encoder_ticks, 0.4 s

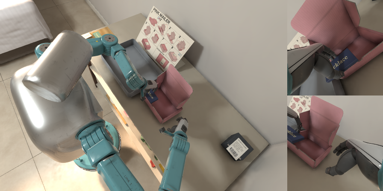R joints 18 103 -25 124 90 -24 31, 447 -337 955, 4 35 -94, 99 11 9, 60, tips 15 9 125, 21 84 126, 4 84 125. L joints 89 -1 -88 98 43 -97 93, 464 -90 924, 0 1 -100, -100 4 0, 50, tips 15 -13 125, 21 -78 126, 4 -79 125. Torso joints 262. Base. Camera 114 -394 1767, 32 32 -89, 81 -57 9
2257,3215,1764,3460,3068,1774,2401,60,15,9,125,21,84,126,4,84,125,3066,2039,1042,3168,2543,948,3108,50,15,-13,125,21,-78,126,4,-79,125,262,0,0,2048

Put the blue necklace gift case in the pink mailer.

2257,3215,1763,3460,3069,1775,2400,60,15,9,125,21,84,126,4,84,125,3069,1898,1035,2893,2536,1054,3022,36,16,-29,123,21,-67,124,4,-73,124,262,0,0,2048
